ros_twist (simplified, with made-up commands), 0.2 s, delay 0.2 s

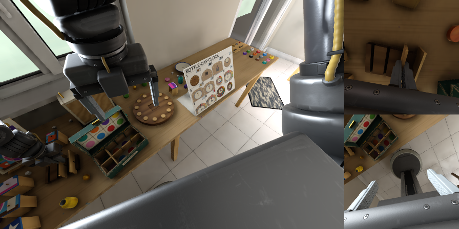R 317 5 445, 0 0 -100, 0 -100 0, 110. L 454 413 55, 0 0 -100, 13 -99 0, 4. Base. Head -20 54. Camera 119 -25 661, 55 -20 -81, -34 -94 0

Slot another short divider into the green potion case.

right_twist: {linear: {x: 0.000, y: 0.000, z: 0.000}, angular: {x: 0.00, y: 0.00, z: 0.00}}
right_gripper: {position: 0.110}
left_twist: {linear: {x: -0.071, y: -0.026, z: 0.105}, angular: {x: -0.01, y: -0.02, z: -0.61}}
left_gripper: {position: 0.000}
cmd_vel: {linear: {x: 0.000, y: 0.000}, angular: {z: 0.00}}
head: {pan: 0.00, tilt: 0.00}
